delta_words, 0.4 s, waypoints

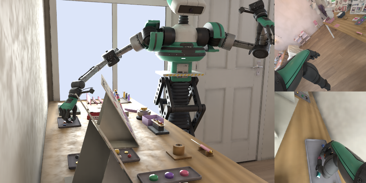R -359 388 1365, 0 100 -1, -35 0 -94, 2, tips 18 34 106, 18 58 108, 6 43 67, -10 40 60, -21 40 54. L 650 -48 1352, 0 100 0, -21 0 98, 96, tips 15 12 123, 21 -106 124, 4 -106 125, -13 -107 122, -28 -104 102. Base. Camera 391, 0 15 99, 100 -1 0

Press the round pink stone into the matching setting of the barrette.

R left 1 up 8 near 2 tipaway 0 close 2t500503499i501496498m500501498r500502498l500502498 L right 0 B500500500
